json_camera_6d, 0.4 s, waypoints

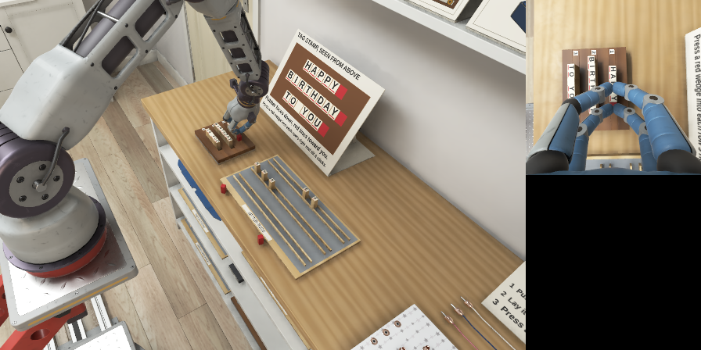R -82 -159 1218, -24 37 90, 85 -36 38, 0, tips 18 -7 147, 18 6 146, -18 6 147, -18 -7 147. Base. Camera 834, 1 -70 -72
{"arm": {"position": [-0.082, -0.159, 1.218], "rotation": [-0.464, -0.858, 0.223, 0.852, -0.362, 0.378], "gripper": 0.000, "thumb": [0.018, -0.007, 0.147], "index": [0.018, 0.006, 0.146], "middle": [-0.018, 0.006, 0.147], "ring": [-0.018, -0.007, 0.147]}, "base": [0.000, 0.000, 0.000]}

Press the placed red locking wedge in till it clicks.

{"arm": {"position": [-0.082, -0.152, 1.225], "rotation": [-0.463, -0.858, 0.223, 0.852, -0.362, 0.378], "gripper": 0.000, "thumb": [0.018, 0.020, 0.129], "index": [0.018, -0.032, 0.119], "middle": [-0.018, -0.032, 0.119], "ring": [-0.018, 0.031, 0.119]}, "base": [0.000, 0.000, 0.000]}
